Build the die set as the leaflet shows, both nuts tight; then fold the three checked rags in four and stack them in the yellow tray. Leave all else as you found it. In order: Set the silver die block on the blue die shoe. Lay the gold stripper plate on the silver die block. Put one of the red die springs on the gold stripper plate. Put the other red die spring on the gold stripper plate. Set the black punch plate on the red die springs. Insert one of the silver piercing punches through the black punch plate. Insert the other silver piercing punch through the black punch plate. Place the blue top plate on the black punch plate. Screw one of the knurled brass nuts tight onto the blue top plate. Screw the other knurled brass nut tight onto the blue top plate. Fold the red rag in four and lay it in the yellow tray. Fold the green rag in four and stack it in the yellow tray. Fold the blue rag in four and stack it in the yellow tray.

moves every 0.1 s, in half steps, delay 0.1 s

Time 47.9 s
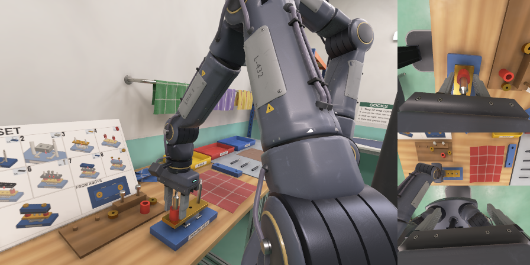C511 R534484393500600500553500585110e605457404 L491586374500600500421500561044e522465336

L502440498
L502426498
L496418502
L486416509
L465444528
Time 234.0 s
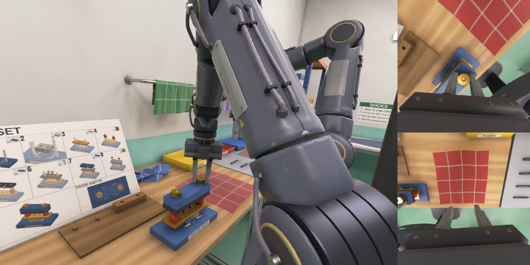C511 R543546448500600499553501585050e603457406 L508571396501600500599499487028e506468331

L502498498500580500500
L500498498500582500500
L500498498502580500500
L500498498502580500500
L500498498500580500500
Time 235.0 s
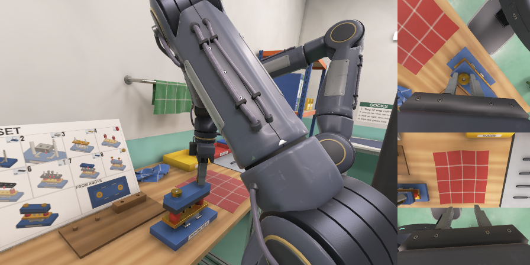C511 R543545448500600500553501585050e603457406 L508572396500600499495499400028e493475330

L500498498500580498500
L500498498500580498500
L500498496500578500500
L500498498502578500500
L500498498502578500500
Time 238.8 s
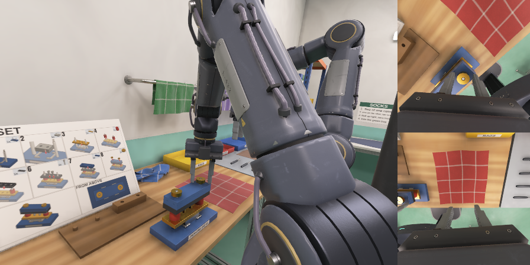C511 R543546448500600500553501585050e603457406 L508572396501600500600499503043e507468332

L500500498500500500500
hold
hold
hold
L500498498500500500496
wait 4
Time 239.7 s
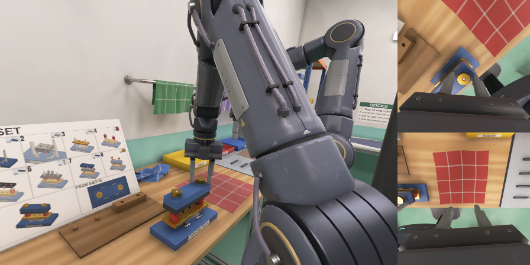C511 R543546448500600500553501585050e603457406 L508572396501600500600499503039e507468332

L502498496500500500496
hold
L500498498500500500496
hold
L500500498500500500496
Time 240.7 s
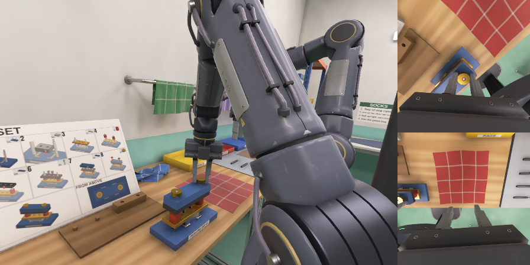C511 R543546448500600500553501585050e603457406 L508572396501600500600499503028e507468332

hold
L500498498
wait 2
L500498498500516500500
L500498498500546500500
L500498498500570500500
L500498498500578500500
L500498498500578500500
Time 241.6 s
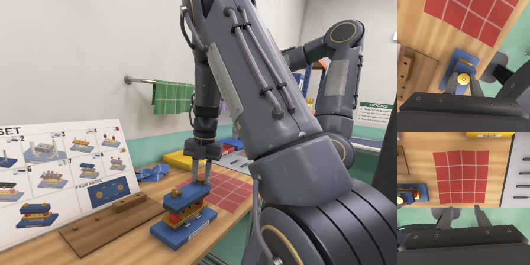C511 R543545448500600500553501585050e603457406 L508572396501600499591499458028e503469331

L500498496500578500500
L500498496500580500500
L500498496500578500500
L500498498500580500500
L500500498500580500500
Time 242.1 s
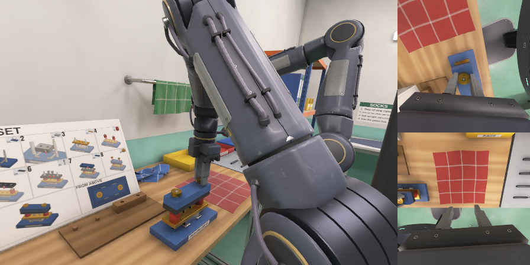C511 R543546448500600500553501585050e603457406 L508572396500600499538499408028e496473330

L500500498500580500500
L500500498500578500500
L500500496500578500500
L500500496500578500500
L500500496500580500500
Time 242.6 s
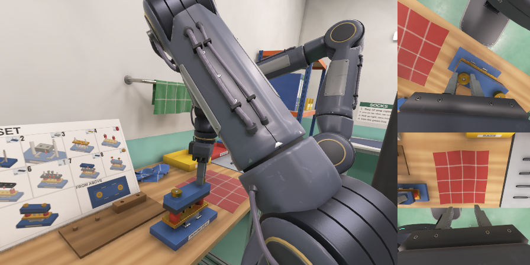C511 R543546448500600500553501585050e603457406 L508572396499600499466499406028e491476329

L500500496500582500500
L500500498500580500500
L500500498500580500500
L500498498500580498500
L502498498500578498500
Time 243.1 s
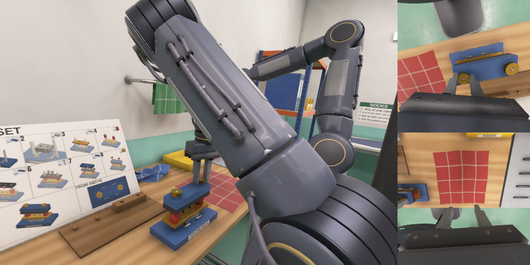C511 R543546448500600500553501585050e603457406 L508572396499600499408499461028e485481329

L502498498500578500500
L502498498502566500500
L502498498502534500500
hold
hold
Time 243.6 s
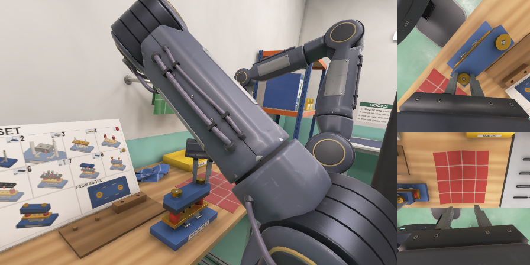C511 R543545448500600500553501585050e603457406 L508572396499600500400499498028e482484328

L500498498500500500515
hold
hold
hold
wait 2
L502500498500478500500
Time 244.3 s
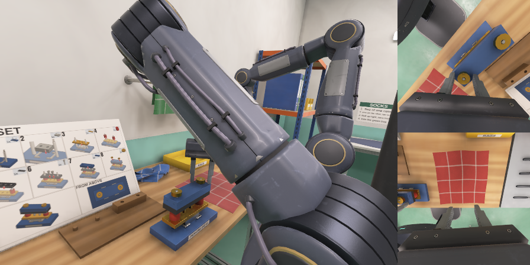C511 R543546448500600500553501585050e603457406 L508572396499600500400499498043e482484328

L502500496500430500500
L500498496500394500500
L500498498500382500500
L500498498500382502500
L500498498500380502500
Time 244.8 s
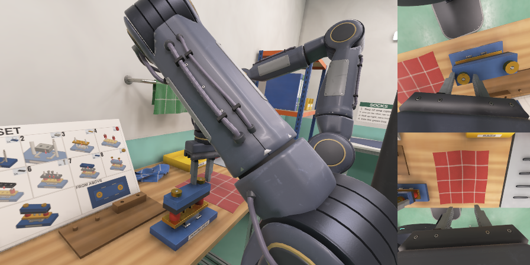C511 R543546448500600500553501585050e603457406 L508572396499600499431499428043e489478329

L500498498500382500500
L502498498500380500500
L502498498500380500500
L500498496500382500500
L500500496500382500500
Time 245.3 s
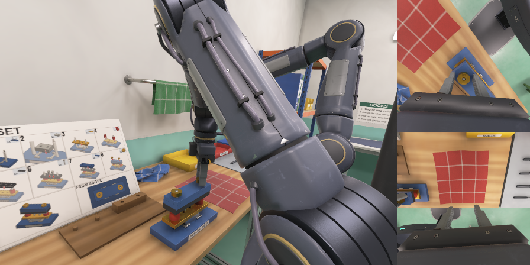C511 R543546448500600500553501585050e603457406 L508572396501600499545499411043e497472330

L502500498500380502500
L502498498500382502500
L500498498500380500500
L500498498500406500500
L500498498500450500500
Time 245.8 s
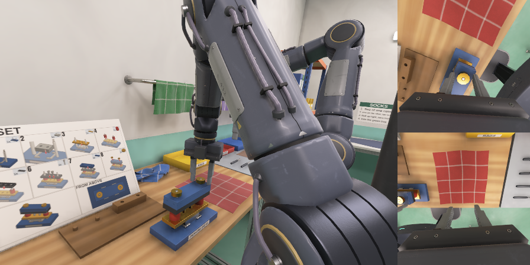C511 R543546448500600500553501585050e603457406 L508572396501600499599499489043e507468332

hold
hold
L500500496500500500500
hold
hold
L500498498500500500496
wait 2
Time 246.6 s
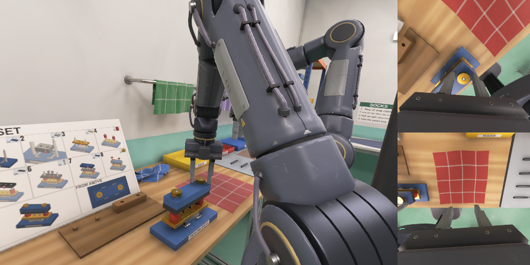C511 R543546448500600500553501585050e603457406 L508572396501600499600499502043e508468332

hold
L500498496500500500496
hold
L502498498502500500496
hold
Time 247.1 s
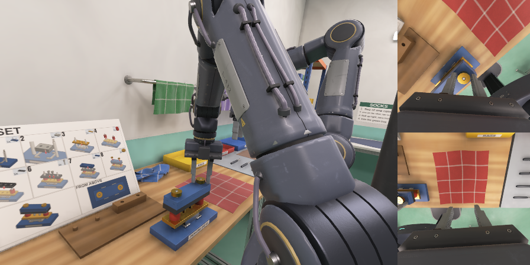C511 R543546448500600500553501585050e603457406 L508572396501600500600499502031e508468332

L500500498500500500496
hold
L500500498500500500496
hold
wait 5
L502498498500516500500
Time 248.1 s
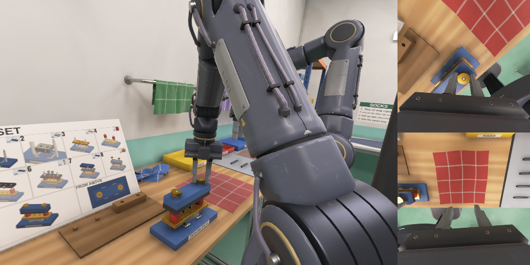C511 R543546448500600500553501585050e603457406 L508572396501600500600499502028e508468332

L500500498500546500500
L500498496500570500500
L500498496500578500500
L500498496500580500500
L502498496500580500500
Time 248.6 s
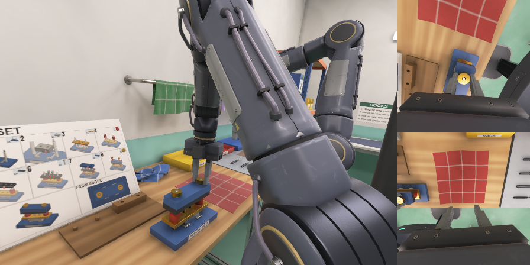C511 R543546448500600499553501585050e603457406 L508572396500600499584499446028e502470331

L502498498500580498500
L502498498500580498500
L502498498500580500500
L502500496500580500500
L500500496500580500500
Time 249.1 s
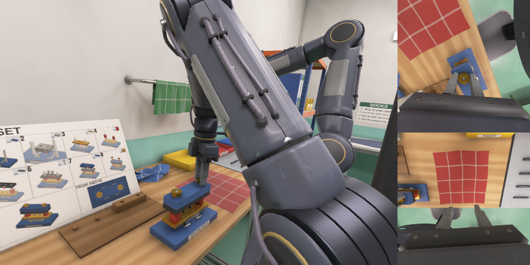C511 R543546448500600500553501585050e603457406 L508572396500600499524499403028e496473330

L500500496500580498500
L500500496500580498500
L502500496500578500500
L500498498500580500500
L502498498500580500500
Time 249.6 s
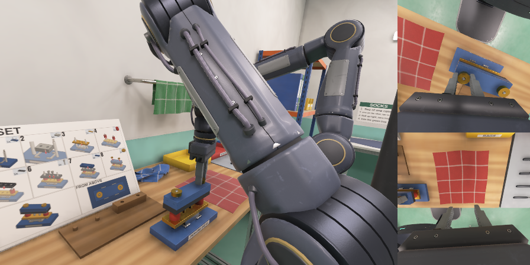C511 R543546448500600500553501585050e603457406 L508572396499600499445499417028e490477329

L502498498500580500500
L502498498500578500500
L500498498500578500500
L500498498500578500500
L500498498500578500500
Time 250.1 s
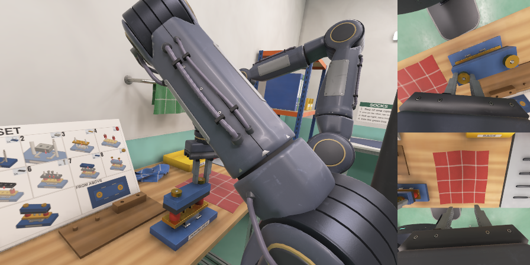C511 R543545448500600500553501585050e603457406 L508572396499600500405499469028e484482329

L500498498500564500500
L500498498500534500500
hold
hold
L500498498500500500515
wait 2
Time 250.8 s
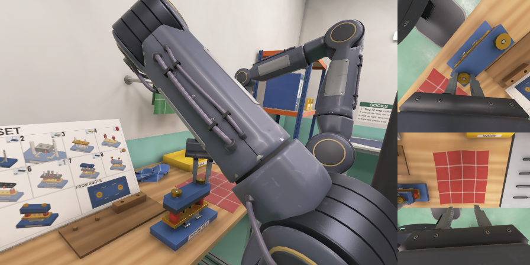C511 R543546448500600500553501585050e603457406 L508572396499600500400499498028e482484328

hold
hold
hold
hold
L502500496500478500500
L502500496500430500500
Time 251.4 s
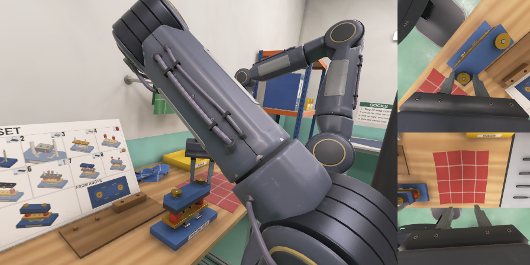C511 R543546448500600500553501585050e603457406 L508572396499600500400499496043e482483328

L500498498500394500500
L500498498500382500500
L502498496500382502500
L502498496500380502500
L500498498500382500500
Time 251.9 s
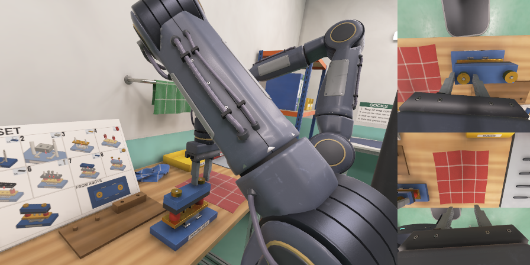C511 R543546448500600500553501585050e603457406 L508572396499600499459498409043e491476330

L500498498500382500500
L502498498500380500500
L502498498500380500500
L500500498500380500500
L500498498500382502500
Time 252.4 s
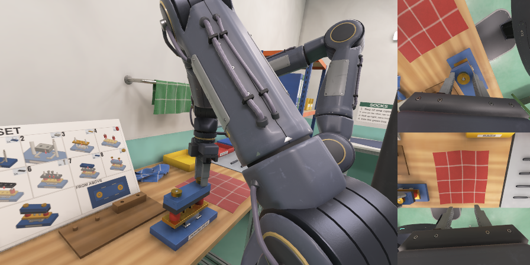C511 R543546448500600500553501585050e603457406 L508572396501600499555498416043e500471331

L500498496500380502500
L502498496500382500500
L502498498500402500500
L500498498500452500500
hold
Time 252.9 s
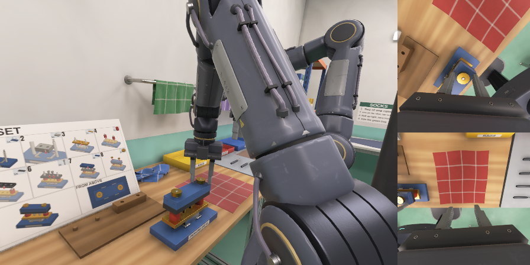C511 R543546448500600500553501585050e603457406 L508572396501600499600499500043e508468332

hold
hold
hold
L500500498500500500496
hold
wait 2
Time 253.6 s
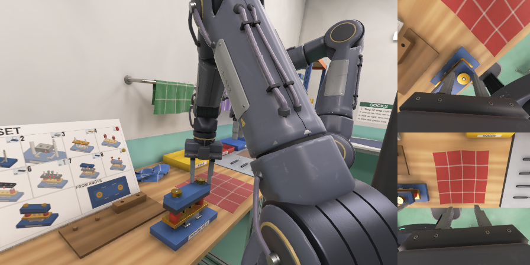C511 R543546448500600500553501585050e603457406 L508572396501600499600499502042e508468332

hold
L502498496500500500496
hold
L500498498500500500496
hold
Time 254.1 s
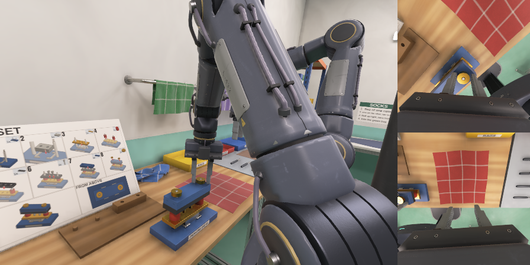C511 R543546448500600500553501585050e603457406 L508572396501600499600499502031e508468332

L500500498502500500496
hold
L502500498500500500496
hold
hold
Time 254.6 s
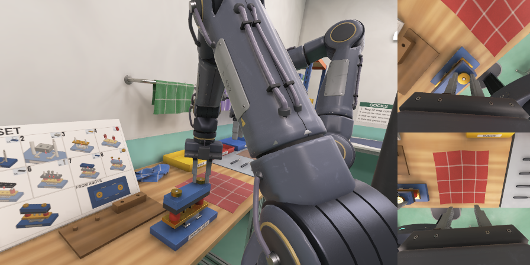C511 R543546448500600499553501585050e603457406 L508572396501600500600499502028e508468332

L502498496
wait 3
L502498496500516500500
L500498498500546500500
L500498498500570500500
L500498498500580500500
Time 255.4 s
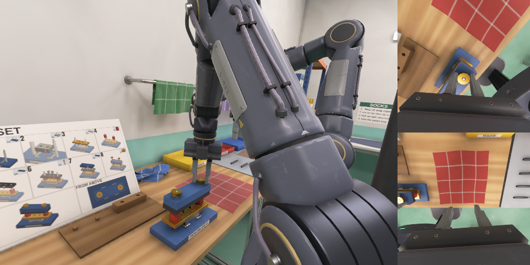C511 R543545448500600500553501585050e603457406 L508572396501600499596499473028e505469332

L500498498500582500500
L500498498500578500500
L500498498500580500500
L500498498500580500500
L500498498500580498500
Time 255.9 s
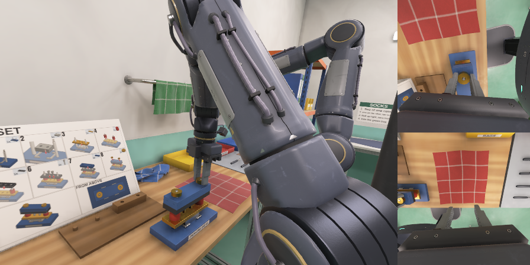C511 R543545448500600500553501585050e603457406 L508572396500600499545499411028e498472331

L500498498500578498500
L500498498500580500500
L500498498500580500500
L500498498500578500500
L500498498500580500500
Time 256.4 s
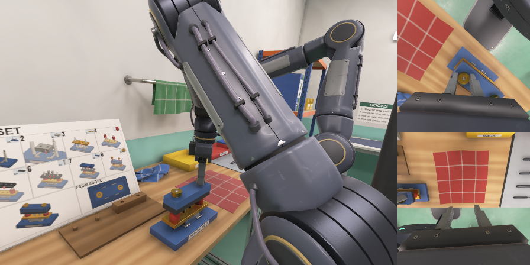C511 R543545448500600500553501585050e603457406 L508572396499600498479498402028e492475330

L500498498500578500500
L500498498500578500500
L500498496500580500500
L500498496500580500500
L500498496500580500500
